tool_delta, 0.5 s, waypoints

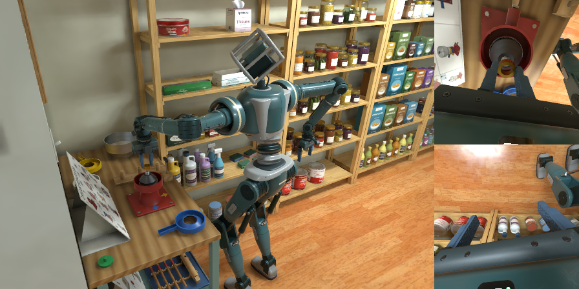R 560 995 1826, 0 100 -1, -72 0 -69, 110. L -322 764 1320, 0 100 -1, 88 1 48, 31. Base. Camera 1751, 0 45 89, 100 0 0

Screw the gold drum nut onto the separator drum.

R500500500 L498498526500500500488 B500500500
